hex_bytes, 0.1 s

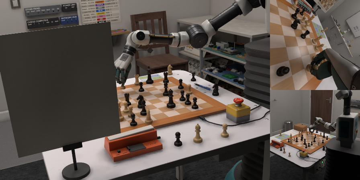R -99 515 1605, -18 98 10, -50 0 -86, 9, tips 16 32 124, 24 55 125, 6 56 125, -10 42 56, -22 42 51. Base. Camera 591, -2 33 94, 100 7 0

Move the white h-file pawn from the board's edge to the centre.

8F48927D27D183E741FFF7FF8197F77F47FF7FF8007F77F1800800800800800800800800800
